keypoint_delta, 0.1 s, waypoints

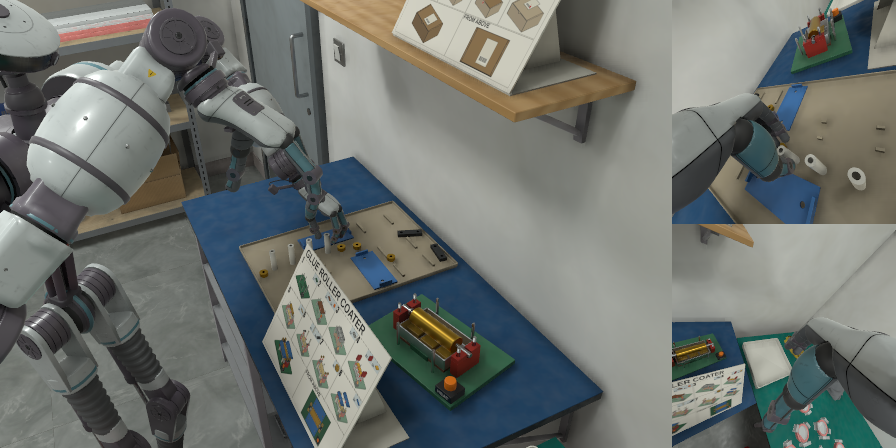R -126 472 809, 0 100 1, 93 0 -38, 119, tips 21 -14 152, 30 130 154, 6 130 155. L -93 1047 1502, 0 100 0, -92 1 39, 31, tips 22 -32 153, 30 -84 155, 6 -84 155. Base. Camera 1118, -3 56 83, 100 6 0

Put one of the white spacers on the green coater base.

R500500501501501498501501498 L501500500502500499494501502t500499500i500501500m500500500 B500500500
